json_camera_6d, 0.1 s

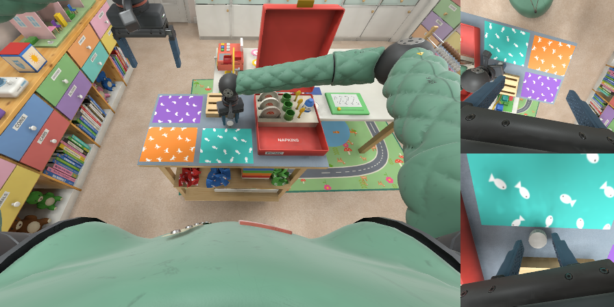R 0 -156 849, 1 49 87, -97 22 -12, 50. L -202 -248 475, 0 49 87, -100 0 0, 110. Base. Head 0 60. Camera 1456, 0 -49 -87
{"right": {"position": [0.000, -0.156, 0.849], "rotation": [0.252, 0.844, -0.474, -0.968, 0.222, -0.119], "gripper": 0.050}, "left": {"position": [-0.202, -0.248, 0.475], "rotation": [0.001, 0.874, -0.486, -1.000, 0.000, -0.001], "gripper": 0.110}, "base": [0.000, 0.000, 0.000], "head": [0.000, 1.051]}

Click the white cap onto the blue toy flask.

{"right": {"position": [0.000, -0.152, 0.857], "rotation": [0.252, 0.848, -0.466, -0.968, 0.219, -0.124], "gripper": 0.050}, "left": {"position": [-0.201, -0.248, 0.475], "rotation": [0.001, 0.874, -0.486, -1.000, 0.000, -0.002], "gripper": 0.110}, "base": [0.000, 0.000, 0.000], "head": [0.000, 1.051]}
